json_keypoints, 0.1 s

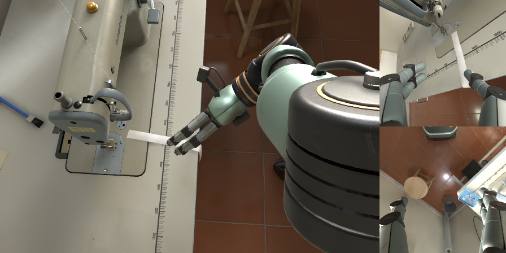R 623 3 1111, 0 0 -100, 0 100 0, 126, tips 0 -75 146, 12 74 147, -12 74 147. L 385 536 839, 24 75 -62, 29 -66 -69, 71, tips 0 49 146, 12 -39 147, -12 -39 147. Camera 229 630 1401, 28 -19 -94, -66 -75 -4
{"right": {"points": [623.2, 3.0, 1230.8, 623.0, -70.3, 1111.0, 622.9, 75.8, 1110.6], "thumb": [0.0, -74.9, 145.6], "index": [11.5, 73.6, 146.7], "middle": [-11.5, 73.6, 146.7]}, "left": {"points": [356.3, 445.6, 912.7, 397.7, 505.7, 807.1, 371.5, 565.9, 870.5], "thumb": [0.0, 49.0, 146.0], "index": [11.5, -39.4, 146.9], "middle": [-11.5, -39.4, 146.9]}}

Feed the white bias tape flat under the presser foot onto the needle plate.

{"right": {"points": [623.0, 3.0, 1230.8, 622.9, -70.2, 1110.9, 622.8, 75.9, 1110.8]}, "left": {"points": [360.0, 450.0, 902.3, 398.8, 515.9, 802.9, 377.9, 564.1, 853.6], "thumb": [0.0, 40.0, 146.0], "index": [11.5, -27.4, 146.9], "middle": [-11.5, -27.4, 146.9]}}
